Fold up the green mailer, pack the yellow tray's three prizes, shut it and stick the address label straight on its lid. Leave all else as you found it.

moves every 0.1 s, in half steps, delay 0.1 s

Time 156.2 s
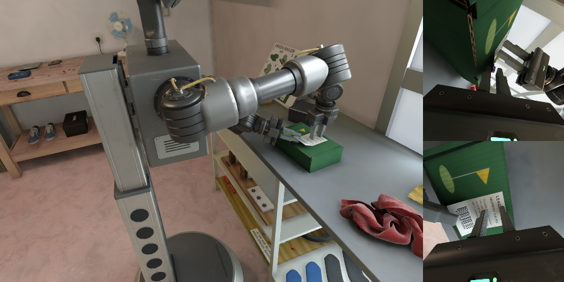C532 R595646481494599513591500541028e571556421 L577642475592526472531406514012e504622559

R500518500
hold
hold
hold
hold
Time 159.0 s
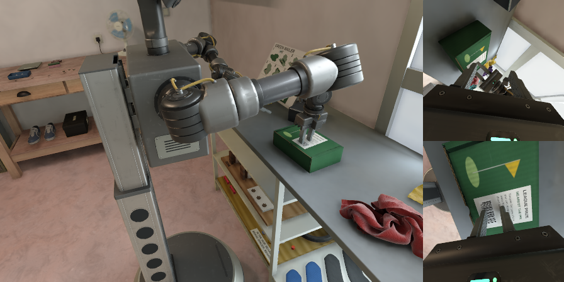C532 R583646476494599513591500541028e574553412 L559621511586541469548415522071e485574597

R500516498
R500502498
R500482498498500502509
R504450487
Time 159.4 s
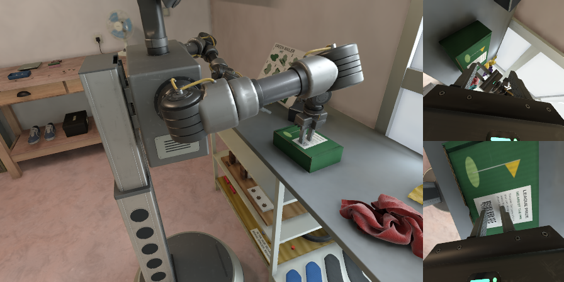C532 R583646476494599512591500541028e574553411 L560621512586541469549415522071e485574597

R507420475500500502530 L498498498
R512408454
R518412439500500500519
R522426438500500500500
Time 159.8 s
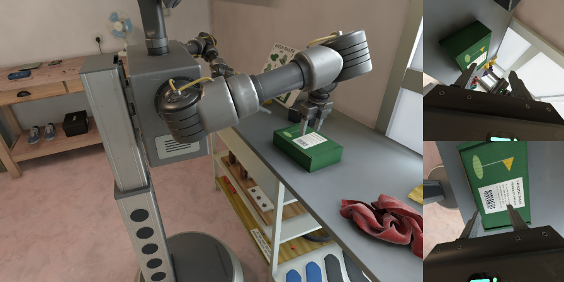C532 R584631470494599513591500541065e574545406 L559621511586541469549415522071e485574597

R516444451e494456454
R508466473
R503486490
hold
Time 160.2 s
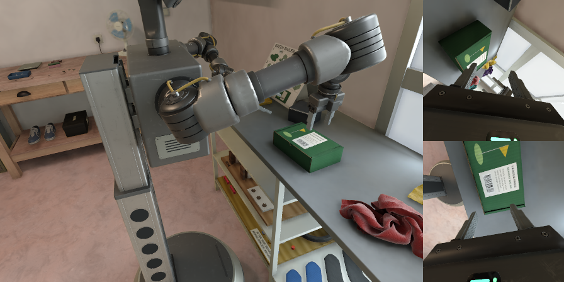C532 R587621461494599513591500541070e573536396 L560621511586541469549415522071e485574597

hold
hold
R500500500
hold
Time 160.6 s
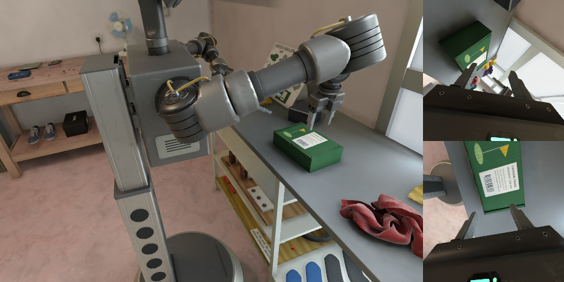C532 R587621461494599513591501541070e573536396 L560621511586541469549415522071e485574597

L496500499
hold
L498498498
hold
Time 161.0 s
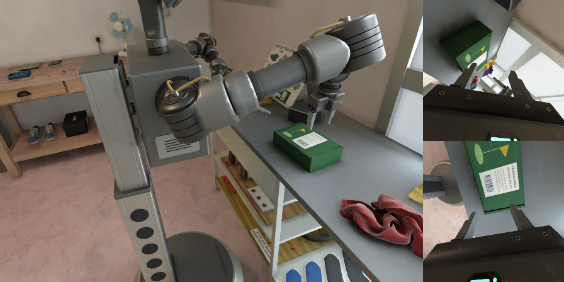C532 R587621462494599513591501541070e573536396 L559621511586541469549415522071e485574597

hold
hold
hold
hold
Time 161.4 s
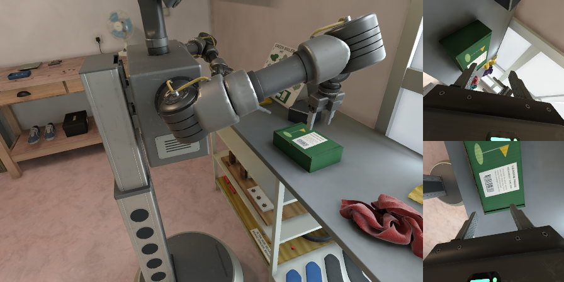C532 R587621462494599513591501541070e573536396 L559621511586541469549415522071e485574597

hold
hold
hold
hold
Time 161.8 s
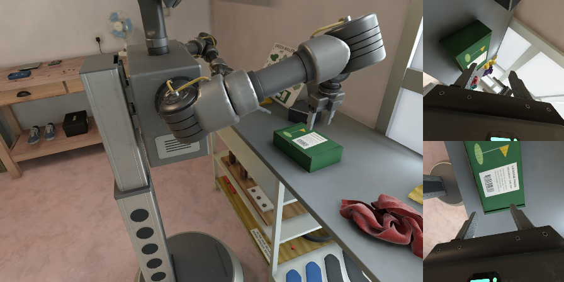C532 R587621462494599513591501541070e573536396 L559621511586541469549415522071e485574597

done
